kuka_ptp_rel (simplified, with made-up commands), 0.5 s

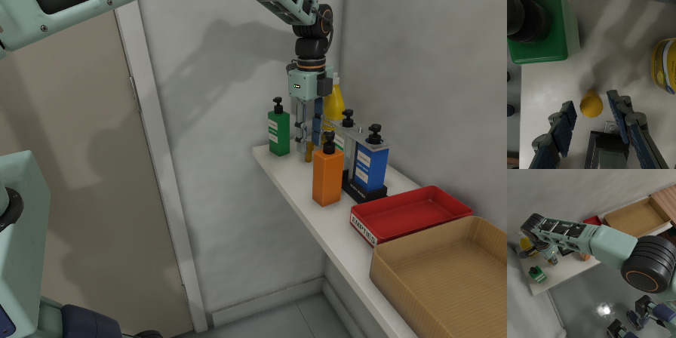R joints -19 69 7 48 -7 62 -81, 656 254 59, 0 0 -100, 96 27 0, 45. Torso joints 352. Camera 213 -367 421, 36 79 -50, 89 -44 -6

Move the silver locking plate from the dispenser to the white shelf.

PTP_REL {A1 2.81, A2 -5.85, A3 -0.72, A4 -0.21, A5 0.97, A6 5.95, A7 2.51}
GRIP(67.4)
